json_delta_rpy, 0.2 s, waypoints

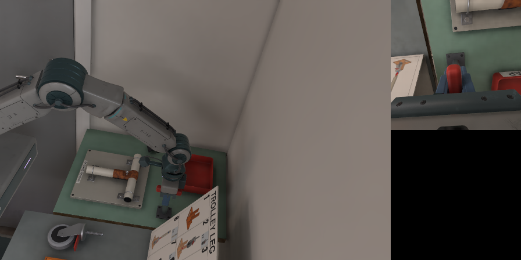R 636 74 76, -1 1 -100, -4 100 1, 17. Base. Camera 622 -705 1041, 5 76 -65, 98 10 19

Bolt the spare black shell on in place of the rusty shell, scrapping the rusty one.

{"arm": {"position": {"x": 0.2, "y": 0.1, "z": -5.5}, "rotation": {"roll": -0.3, "pitch": 0.1, "yaw": 0.2}, "grip": 0.00}, "base": {"forward": 0.3, "left": 0.0, "turn_left": 0.0}}
